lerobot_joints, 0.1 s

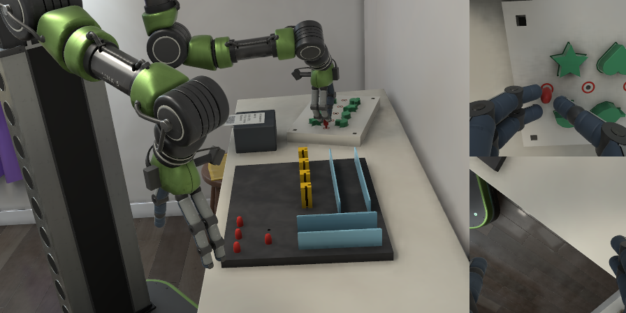R joints -8 58 17 6 -115 9, 665 -124 174, 0 0 -100, 100 0 0, 126, tips 0 -75 146, 12 74 147, -12 74 147. L joints 47 -2 95 -37 -75 -111, 315 563 69, 2 2 -100, -36 93 1, 11, tips 0 15 145, 12 -15 146, -12 -12 145. Torso joints 744. Base. Camera 1334 -499 656, -73 53 -42, 63 77 -11
{"right_j1.pos": -8.4, "right_j2.pos": 58.3, "right_j3.pos": 17.3, "right_j4.pos": 5.9, "right_j5.pos": -115.1, "right_j6.pos": 9.0, "right_grip.pos": 100, "right_thumb_x.pos": 0.0, "right_thumb_y.pos": -74.8, "right_thumb_z.pos": 145.6, "right_index_x.pos": 11.5, "right_index_y.pos": 73.6, "right_index_z.pos": 146.7, "right_middle_x.pos": -11.5, "right_middle_y.pos": 73.6, "right_middle_z.pos": 146.7, "left_j1.pos": 47.0, "left_j2.pos": -1.7, "left_j3.pos": 95.1, "left_j4.pos": -36.6, "left_j5.pos": -74.8, "left_j6.pos": -111.5, "left_grip.pos": 9, "left_thumb_x.pos": 0.0, "left_thumb_y.pos": 14.7, "left_thumb_z.pos": 145.2, "left_index_x.pos": 11.5, "left_index_y.pos": -14.6, "left_index_z.pos": 145.9, "left_middle_x.pos": -11.5, "left_middle_y.pos": -12.0, "left_middle_z.pos": 145.4, "t1.pos": 744.3, "forward.pos": 0.0, "left.pos": 0.0, "turn_left.pos": 0.0}

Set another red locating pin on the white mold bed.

{"right_j1.pos": -8.4, "right_j2.pos": 58.3, "right_j3.pos": 17.3, "right_j4.pos": 5.9, "right_j5.pos": -115.1, "right_j6.pos": 9.0, "right_grip.pos": 100, "right_thumb_x.pos": 0.0, "right_thumb_y.pos": -74.8, "right_thumb_z.pos": 145.6, "right_index_x.pos": 11.5, "right_index_y.pos": 73.6, "right_index_z.pos": 146.7, "right_middle_x.pos": -11.5, "right_middle_y.pos": 73.6, "right_middle_z.pos": 146.7, "left_j1.pos": 40.9, "left_j2.pos": -4.0, "left_j3.pos": 102.4, "left_j4.pos": -37.2, "left_j5.pos": -81.6, "left_j6.pos": -110.8, "left_grip.pos": 10, "left_thumb_x.pos": 0.0, "left_thumb_y.pos": 15.2, "left_thumb_z.pos": 145.2, "left_index_x.pos": 11.5, "left_index_y.pos": -14.7, "left_index_z.pos": 146.9, "left_middle_x.pos": -11.5, "left_middle_y.pos": -14.0, "left_middle_z.pos": 146.4, "t1.pos": 744.3, "forward.pos": 0.1, "left.pos": -0.2, "turn_left.pos": 0.0}
